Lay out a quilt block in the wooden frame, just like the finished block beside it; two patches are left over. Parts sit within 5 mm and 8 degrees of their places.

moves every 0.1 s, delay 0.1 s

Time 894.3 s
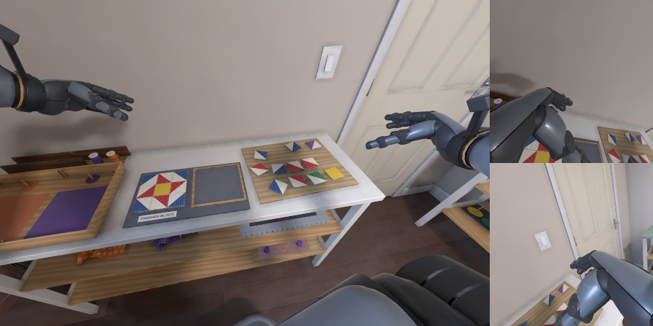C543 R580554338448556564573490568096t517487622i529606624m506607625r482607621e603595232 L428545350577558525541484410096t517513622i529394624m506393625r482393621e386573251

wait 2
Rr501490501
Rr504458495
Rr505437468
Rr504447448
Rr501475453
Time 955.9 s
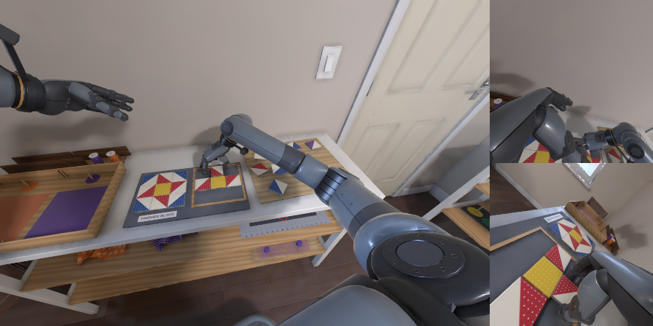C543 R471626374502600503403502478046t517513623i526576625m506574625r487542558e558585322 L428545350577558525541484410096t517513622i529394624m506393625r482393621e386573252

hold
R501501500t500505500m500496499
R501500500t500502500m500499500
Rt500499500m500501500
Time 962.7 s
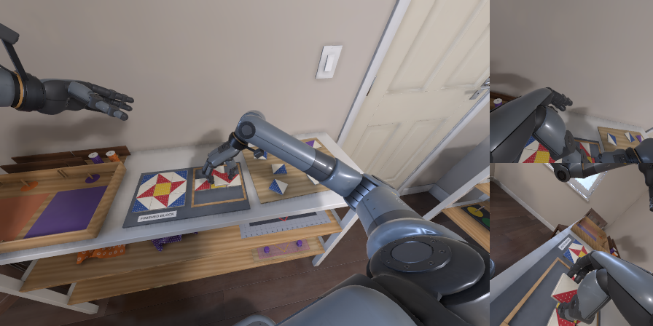C543 R479614351500600495403498478048t517515624i527579624m506579625r487542558e576586316 L428544350577558525541484410096t517513622i529394624m506393625r482393621e386573251

R497517493496503498500
R500511497
R500503499500500500500
hold
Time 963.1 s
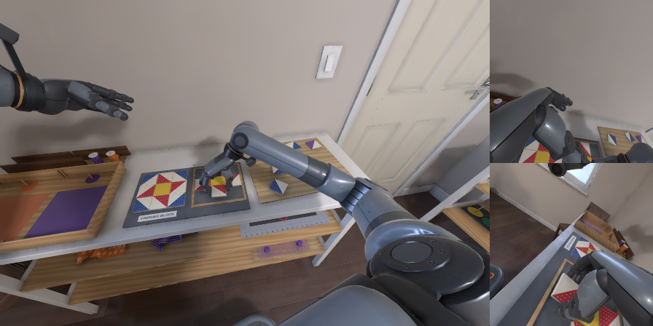C543 R478620346504599487402502482047t517516624i527579624m506579625r487542558e574588315 L428544350577558525541484410096t517513622i529394624m506393625r482393621e386573251

hold
hold
hold
hold
R500505499500499500500
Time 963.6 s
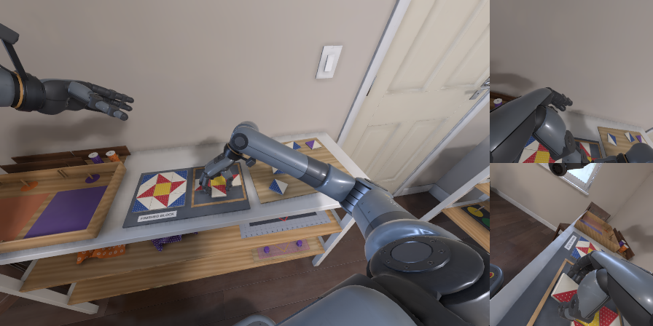C543 R478620346504599487402502482047t517516624i527579624m506579625r487542558e574588315 L428544350577558525541484410096t517513622i529394624m506393625r482393621e386573251

R499510498
R498510499500499500500
R499507501
R500504501502500501500
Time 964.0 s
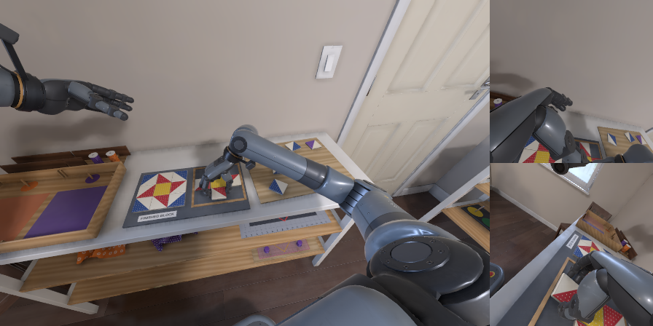C543 R477624346504599487402502481047t517516624i526579624m506579625r487542558e574589315 L428544350577558525541484410096t517513622i529394624m506393625r482393621e386573251

R500503501504500501500
R500503499508500501500
R501504498511500502500
R501502498508500502500e509499496
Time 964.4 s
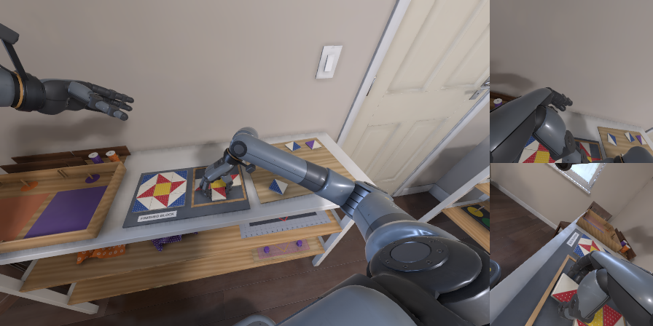C543 R477625346503600494402502481047t517516624i526579624m506579625r487542558e575590314 L428544350577558525541484410096t517513622i529394624m506393625r482393621e386573251

R501501499
hold
hold
R500501500t500503500i500498501m500498500
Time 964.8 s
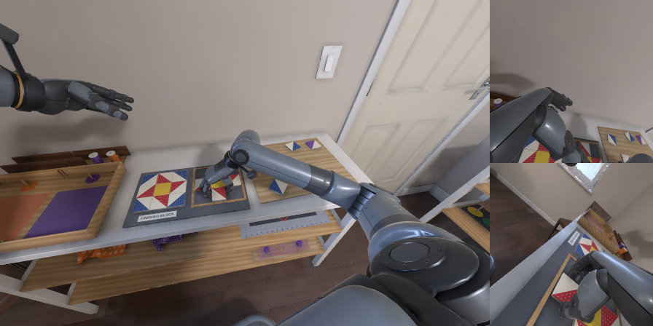C543 R477626346501600501402501481046t517516624i526579624m506579625r487542558e577590312 L428544350577558525541484410096t517513622i529394624m506393625r482393621e386573252

Rt499500500i500500501m500499500
R500500500t500499500i500501500m500501500
Rt500498500i500502499m500502500
Rt500498500i500503499m500503500
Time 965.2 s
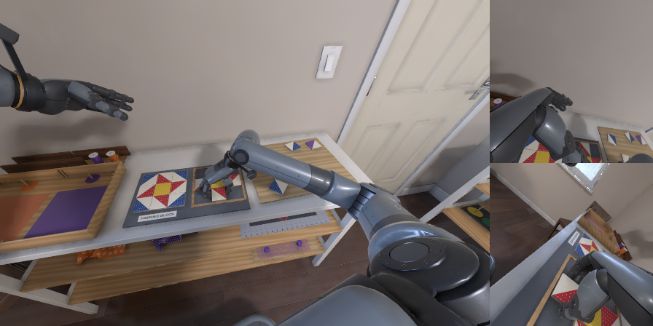C543 R477625346501600501402502481048t517515624i527580625m506579625r487542558e578590313 L428544350577558525541484410096t517513622i529394624m506393625r482393621e386573252

R500499500t500497500i500503500m500503500
R501491501t500490500i501508501m500508500r500499503
R502481504t500485500i501513501m500512500r500499505
R507473512503501502500t500485500i501513500m500513500r500499505
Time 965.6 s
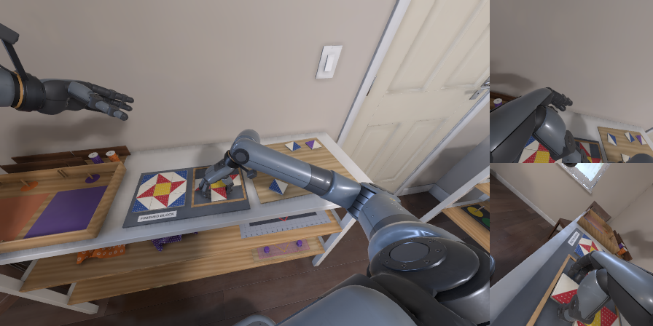C543 R477624346501600500402501481056t517511624i527584625m506584625r487542558e578589313 L428544350577558525541484410096t517513622i529394624m506393625r482393621e386573251

R513469521506502504500i501507500r500499505
R520474528510502507500t500496500r500499504
R526482533514502509500r500499503
R531490536516503508500r500500502
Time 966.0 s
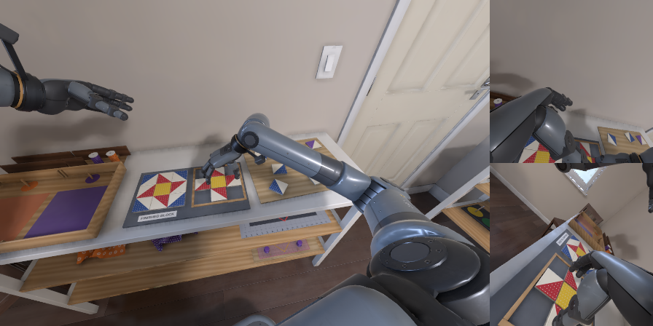C543 R482612355495599509402497483083t517497624i528596625m506596625r487540565e582585313 L428544350577558525541484410096t517513622i529394624m506393625r482393621e386573251

R535495536515503506500
R540499533511503503500
R543500530506504500500
R547499525503505497500
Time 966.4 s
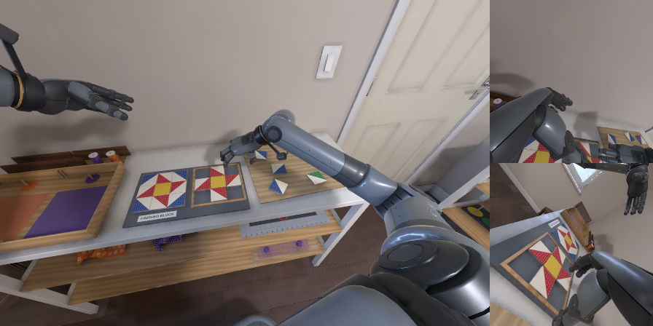C543 R497610371487595529402490485083t517497624i528596625m506597625r487540566e592584306 L428544350577558525541484410096t517513622i529394624m506393625r482393621e386573251

R549500519500505495500
R551501512499504495500
R551502506498503495500
R548506501498503496500
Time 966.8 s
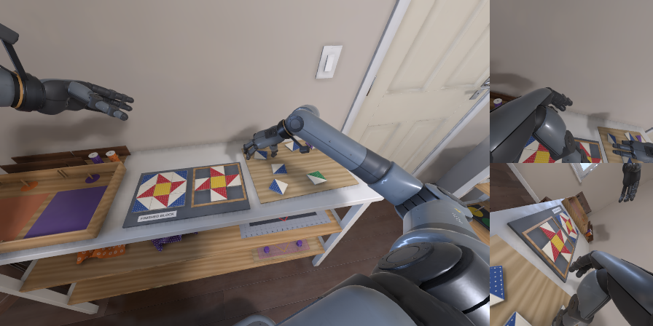C543 R518610380493595532400496492083t517497624i528596625m506597625r487540567e600579301 L428544350577558525541484410096t517513622i529394624m506393625r482393621e386573251

R541510497498503498500
R528513497
R515513498
R506509499
